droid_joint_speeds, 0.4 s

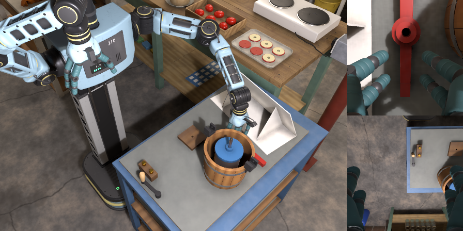R joints -22 146 65 83 -38 113 138, 372 -175 593, 0 0 -100, 0 100 0, 112, tips 19 -66 131, 19 66 131, -19 66 131, -19 -66 131. L joints 85 44 -114 65 -85 54 -71, 592 338 76, 17 -1 -99, -5 -100 0, 42, tips 18 29 131, 19 -29 131, -19 -29 131, -19 29 131. Torso joints 766. Base. Camera 1019 -422 1199, -48 42 -77, 66 75 0

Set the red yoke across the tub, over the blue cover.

[0.00, 0.00, 0.00, 0.00, 0.00, 0.00, 0.00, 0.00, 0.000, 0.000, 0.000, 0.000, 0.000, 0.000, 0.000, 0.000, 0.000, 0.000, 0.000, 0.000, 0.00, -0.01, 0.00, -0.01, 0.00, 0.00, 0.00, 0.63, 0.000, 0.000, 0.000, 0.000, 0.000, 0.000, 0.000, 0.000, 0.000, 0.000, 0.000, 0.000, 0.000, 0.000, 0.000, 0.000]
